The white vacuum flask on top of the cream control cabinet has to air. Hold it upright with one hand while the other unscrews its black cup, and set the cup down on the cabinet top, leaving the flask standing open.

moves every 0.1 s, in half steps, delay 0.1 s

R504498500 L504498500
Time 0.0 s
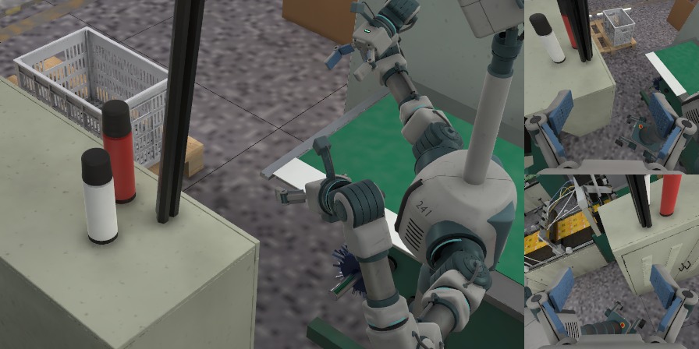C539 R556767676435547440445525580096e592802760 L529760562465551579591499541096e576802494

B501503499
B503510497
B506520495
B510530493
B513539490
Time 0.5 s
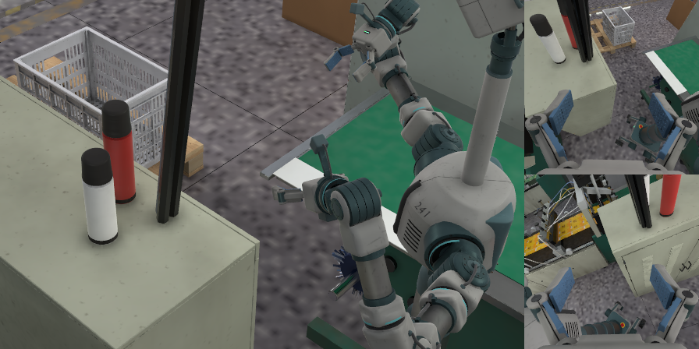C539 R555768673434546441446526580096e590802752 L526759560466552579592500540096e572802487

B516546488
B518553487
B520557485
L502498498 B521560484
B522562484
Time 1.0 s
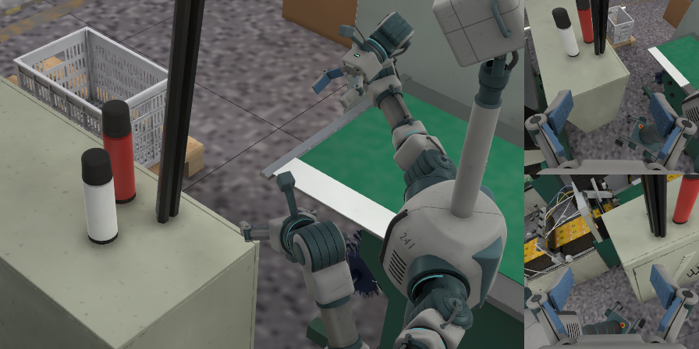C539 R545767643431547445450525583096e584801725 L510760532470551581594499535096e553803461

B522563483
B522562483
B520560485
B519556486
B517550487
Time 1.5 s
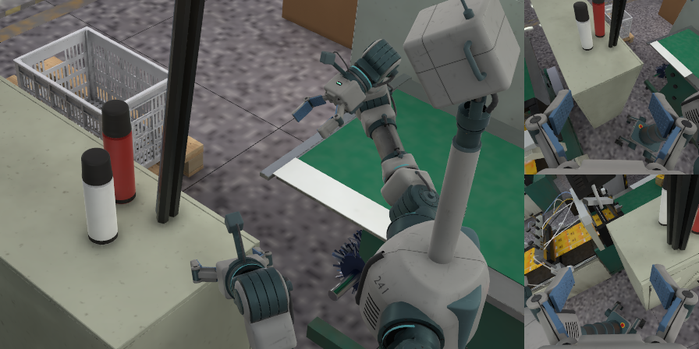C539 R532767616428547449455525586096e578802696 L490760507475551582596499529096e529802434

B515543489
B512536491
B509527493
B506517495
B503507498
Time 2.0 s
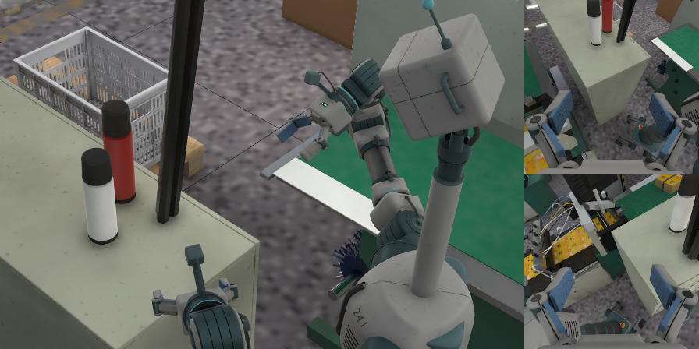C539 R525767601426547451458525587096e575803680 L479760493478551583596499526096e516801421

hold
hold
hold
hold
hold
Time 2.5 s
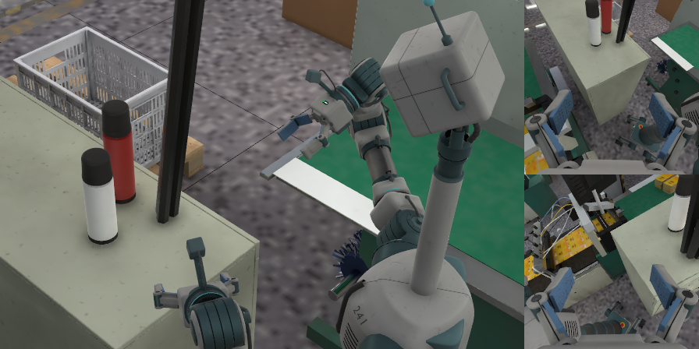C539 R526768604426547451458525587096e574803680 L480760497478551583596499526096e516802420

hold
R501496492
hold
L504496500
R504498502 L503498506
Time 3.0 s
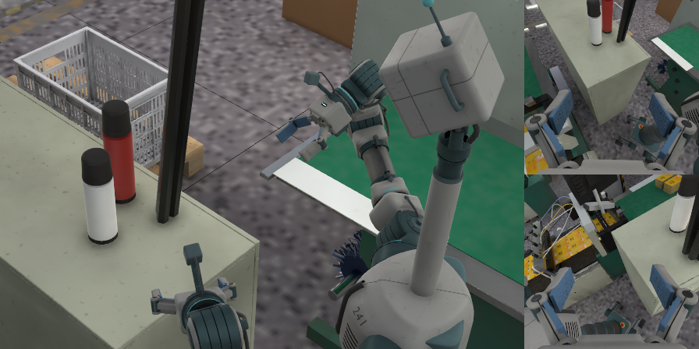C539 R525767602426547451458525587096e573802679 L480760494478551583596499526096e516802420

L493514527502500500500
L482530555504500502500
L473542574506502503500
L468548581508502503500
L464552583508500503500
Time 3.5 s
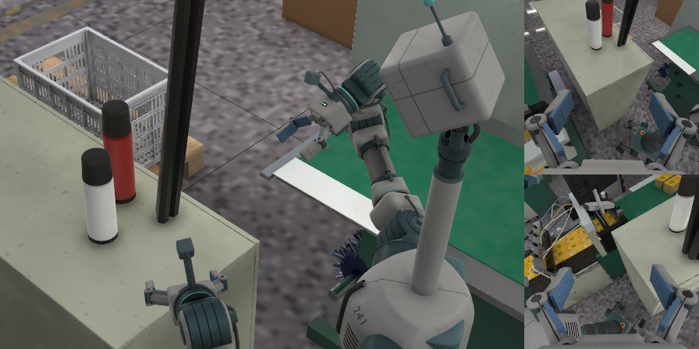C539 R525767602426547451458525587096e573802680 L474769509478547585597499525096e512806422

L462552583506500503500
L462552581506500503500
L462552583506500503500
L460554580506500501500
L460552580508502501500e466518535
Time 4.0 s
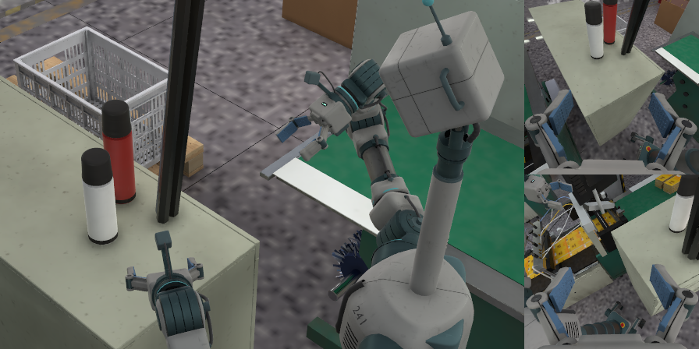C539 R525767603426547451458525587096e573802680 L463784531478543588597499525096e503812429

L458552578508500503500
L458552578506500505500
L458554578506500503500
L458554578506500503500
L456554578506500503500
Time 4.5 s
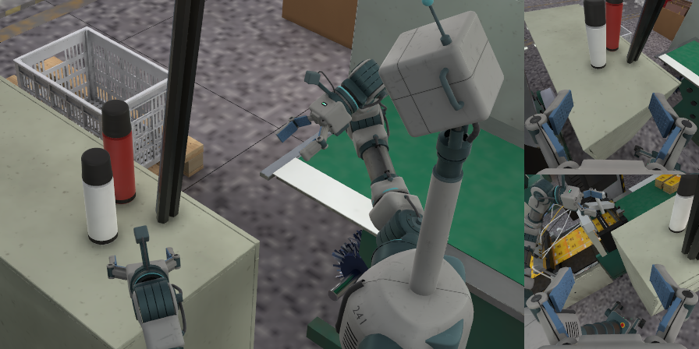C539 R525767603426547451458525587096e573802680 L451799553478538590597499524096e494818441

L456552576506500503500
L458552576506498503500
L458554576506498503500
L458554576508500503500
L458556576508500503500
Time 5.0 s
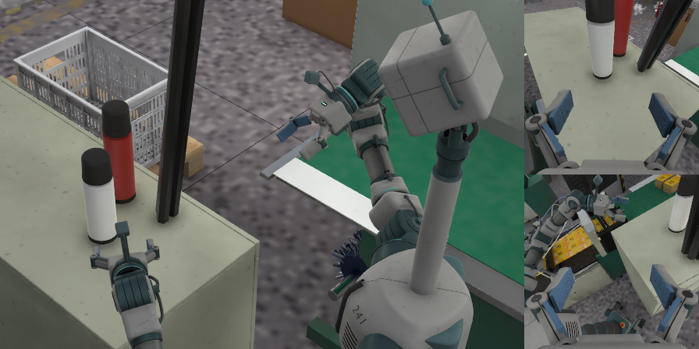C539 R525767603426547451458525587096e573802680 L439815574478533592597500523096e486826458

L460554574506500503500
L463552571506498503500
L470546561508498503500
L479538550508500503500
L489522529
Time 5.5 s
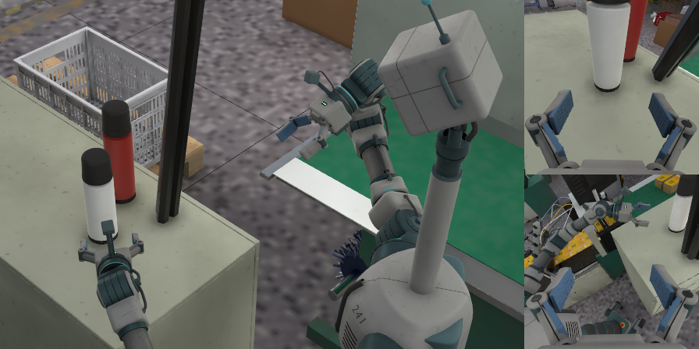C539 R525768603426547451458525587096e573802680 L429829593479527594598500522096e483835476

hold
hold
hold
hold
hold
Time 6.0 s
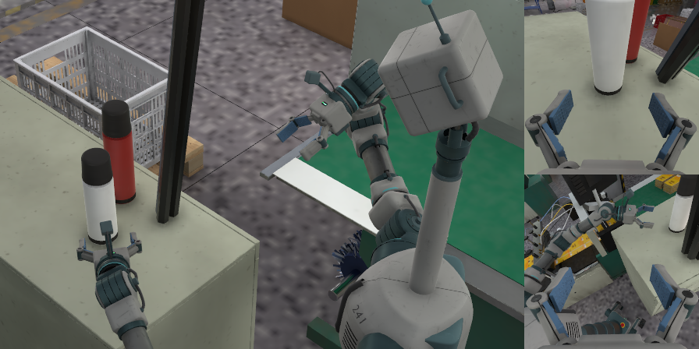C539 R525767603426547451458525587096e573802679 L429830594478526594597500523096e483836477

L502496496
L505494494
L505492494
hold
L502496496
hold
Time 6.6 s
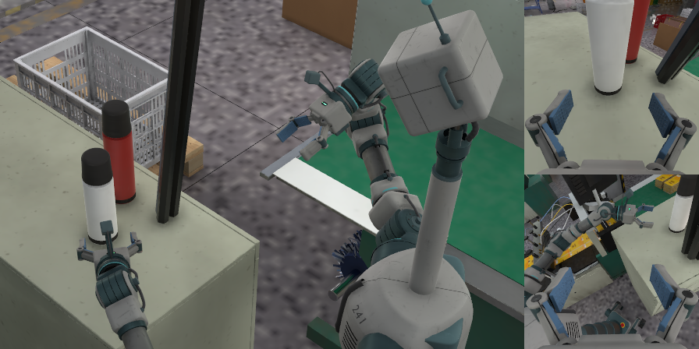C539 R525767603426547451458525587096e573802679 L429829594478526594597500523096e483835477

R502496496498502498500 L502498502
R502496496481512488500 L494502523
R502498496464524476500 L485506551
R502498498449534467500 L481508570
R502498500440538460500 L480508580
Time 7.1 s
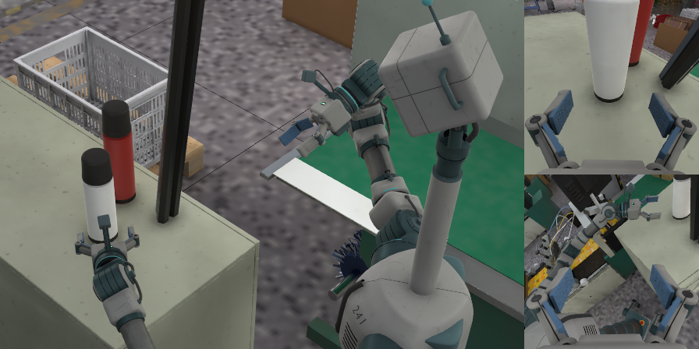C539 R525767603426547452478551583096e575801680 L426831604479526594598500522096e482835489

R504498498438540460500 L481506572
R504496496438540460500 L486504563
R503496494436540457500 L489500547
R503496494436542457500 L492500535502498500460
R503496494438542458500 L496500516502498500460
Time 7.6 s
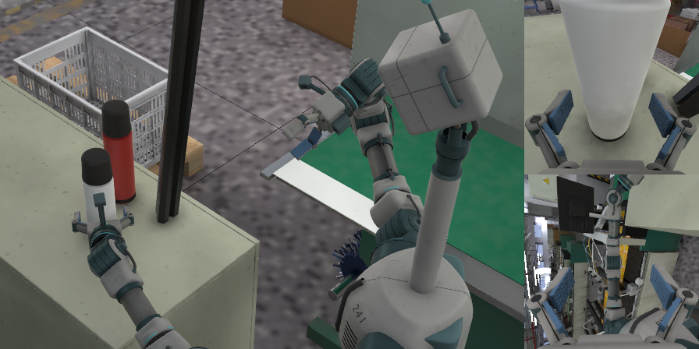C539 R525768603426547451532588536096e577801680 L421833621479526594598500522095e486833510

R503496492440540460500 L502496502500498502460
R503496492445536464500 L503496494500498502460
R503498494455530469500 L503496494500498500460
R502496496474516483500 L503496494500500500490
L505496494500500500490
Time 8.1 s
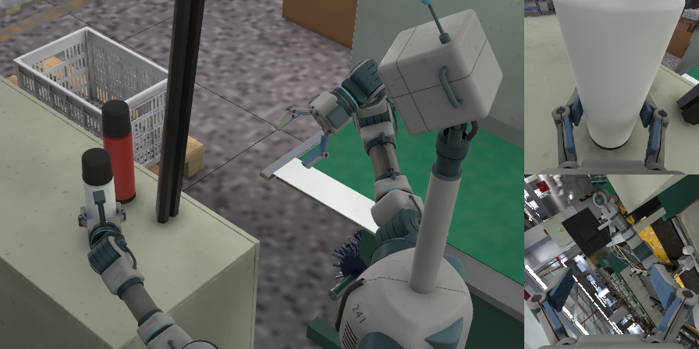C539 R525767603426547451560578484096e579800680 L421833622478526594597500523065e486833511

L505496494500500500490
R502498496500500500500
hold
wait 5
R503494492
R505494490 L505496494
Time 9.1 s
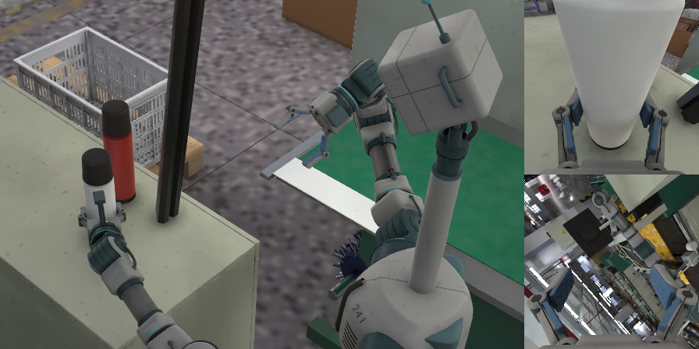C539 R525767603426547451560578484096e579800680 L421833622478526594597500523065e486833511

hold
R503496494
hold
hold
R487484473505502490500e468464481 L513476487
R471468449510504479500 L524460478500502500500
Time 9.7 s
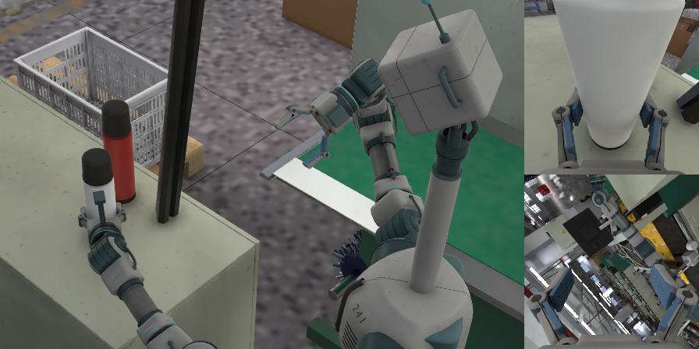C539 R525767602427547451561578484096e576796678 L422833621478527594597500523065e485833509

R458462434513504473500 L543460456502506500500
R453466429513506469500 L561480434502510500500
R450470433515508469500 L574490423502512500500
R452476441515508469500 L580492426500514500500
R452482453513508471500e465442430 L581494430500514500500
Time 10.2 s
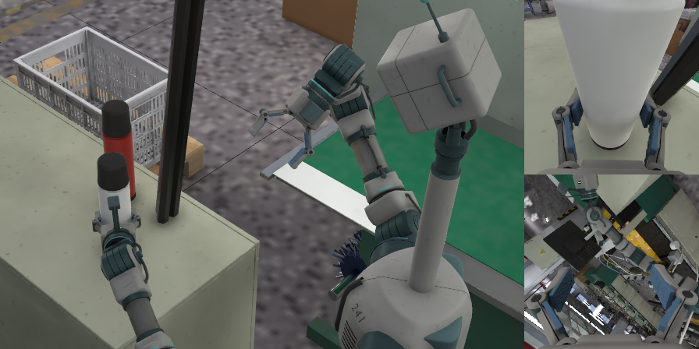C539 R512758586442572461580559489096e555774658 L435828607484526595599500517064e482834484

R451490465513510471500e485442432 L581496434500514500500
R448496477513510471500e489448433 L581496436498514500500
R447504483513510471500e487456430 L579496436498514498505
R445512486513512473500e483462428 L570500441500512498500
R443520490515514473500e479470428 L557506449500510500500
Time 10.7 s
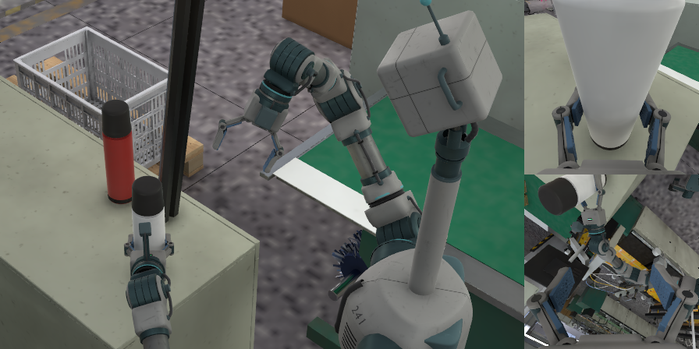C539 R497758578464590475593534488096e551760638 L456828589494526596600500506065e485837463

R440530498515514473500e473478427 L539516468500508500500
R437538506513514473500e465490428 L520526484
R434548515513516473500e457502429 L506518497
R432554521515518475500e449514431
R434558521514518481500e442528436 L504496502
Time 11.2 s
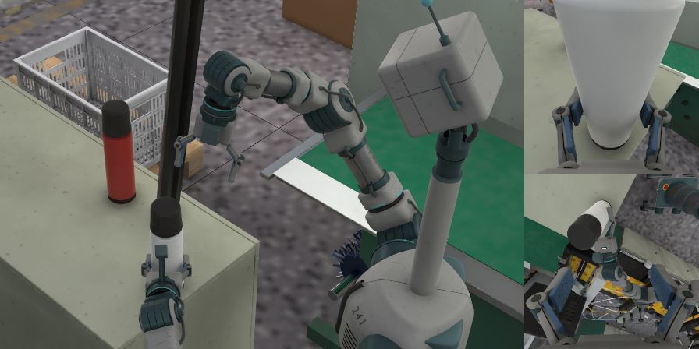C539 R479769578488599491597510478096e541758618 L462833583498526597600500502065e488841458

R438558518512518485500e438540439
R445548511509518489500e442542438
R453536503507518493500e454534433
R474520501e475520453
Re488510481
